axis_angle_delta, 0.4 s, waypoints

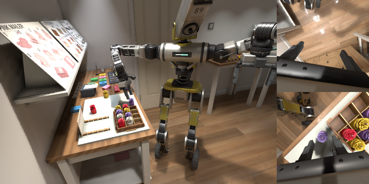R 267 -318 102, -2 24 -97, 99 10 0, 54. L 329 331 303, 0 0 -100, 0 100 0, 110. Base. Camera 1065 116 597, -81 -37 -46, -38 92 -7

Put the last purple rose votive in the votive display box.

right position: -0.3 1.1 -4.5; rotation: 0.32 0.33 0.89 0.8
left position: 0.0 0.0 0.0
